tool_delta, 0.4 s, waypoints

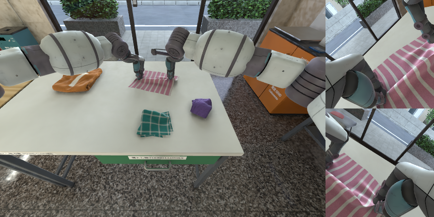R 44 416 637, -1 100 0, 6 0 100, 0, tips 20 48 154, 30 61 154, 7 62 155. L -145 450 680, -1 100 0, -38 -1 -92, 0, tips 21 -48 155, 30 -62 155, 6 -62 155. Base. Head 0 48. Camera 1272, 0 74 67, 100 0 0

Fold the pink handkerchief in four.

R500501500500500500501t506536484i498479490m499488493 L499500507499500499500t504465485i498522490m501511494 B500500500 E504499
